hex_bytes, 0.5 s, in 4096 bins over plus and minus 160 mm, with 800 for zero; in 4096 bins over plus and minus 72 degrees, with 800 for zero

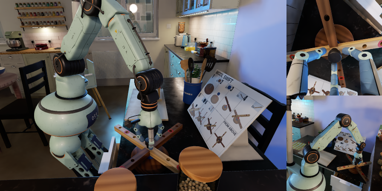R 14 424 518, 0 100 0, -7 0 100, 48, tips 0 -32 146, 28 16 146, -28 16 146. Base. Camera 527, -1 40 92, 100 3 0

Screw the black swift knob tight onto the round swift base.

8008008008087FB50EDEF80089D80077F7B38018817BF801800800800
